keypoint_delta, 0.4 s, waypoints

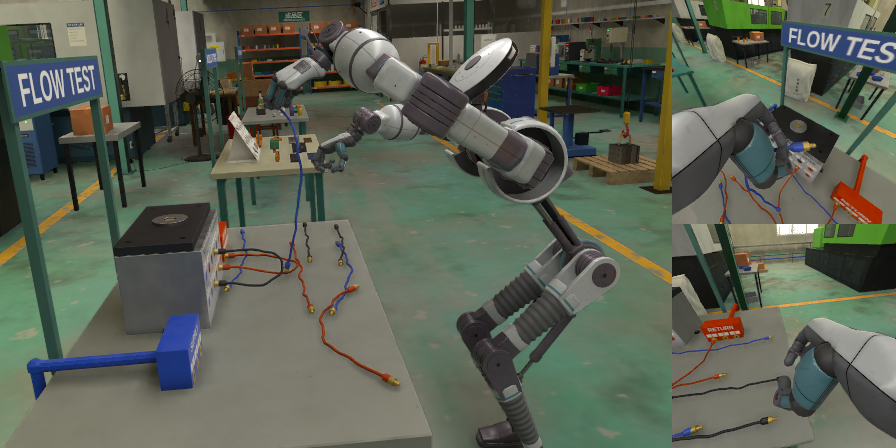R -53 467 2281, -18 84 -52, -94 0 33, 10, tips 24 37 133, 26 80 135, 9 54 93. L -177 174 1737, -49 82 30, 51 -1 86, 0, tips 25 -46 134, 28 -65 136, 9 -56 79. Base. Camera 667, -1 28 96, 100 5 0

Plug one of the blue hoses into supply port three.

R500500500504500498496500501t500500499i500500500m500500501 L504565423489499486494500484t501487493i503512492m500500500 B500500500
